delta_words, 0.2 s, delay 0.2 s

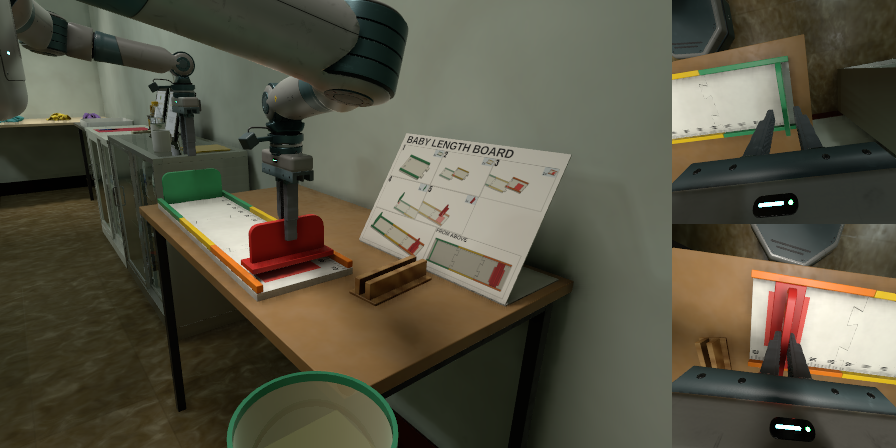R -96 292 834, 0 100 0, -57 0 82, 12. L -463 207 1365, 0 100 -1, -57 1 82, 36. Base. Camera 383, 0 31 95, 100 -1 0

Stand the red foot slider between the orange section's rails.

R down 14 close 12 B500500500
